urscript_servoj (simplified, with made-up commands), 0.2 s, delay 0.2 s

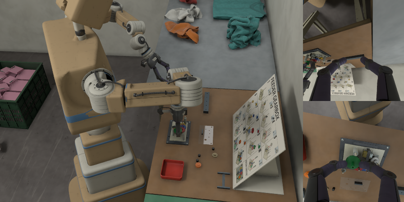R joints 93 23 -113 109 -68 -6 106, 337 -189 43, 0 -1 -100, 37 93 -1, 25, tips 0 -22 130, 0 20 131. L joints 71 43 -87 123 -48 -36 15, 409 113 108, 46 -46 -76, 71 71 0, 35, tips 0 26 146, 0 -25 147. Torso joints 497. Base. Camera -66 -1200 1196, 21 72 -66, 94 -33 -7
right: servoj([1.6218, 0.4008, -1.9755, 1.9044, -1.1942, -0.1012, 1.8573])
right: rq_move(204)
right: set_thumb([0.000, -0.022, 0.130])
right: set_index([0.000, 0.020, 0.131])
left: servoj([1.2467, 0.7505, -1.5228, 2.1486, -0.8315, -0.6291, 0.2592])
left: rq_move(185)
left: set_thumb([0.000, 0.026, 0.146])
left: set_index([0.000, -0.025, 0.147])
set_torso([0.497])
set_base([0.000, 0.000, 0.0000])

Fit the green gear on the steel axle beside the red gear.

right: servoj([1.6106, 0.3997, -1.9804, 1.8944, -1.1866, -0.1107, 1.8483])
right: rq_move(234)
right: set_thumb([0.000, -0.014, 0.126])
right: set_index([0.000, 0.006, 0.124])
set_base([0.000, 0.000, 0.0003])
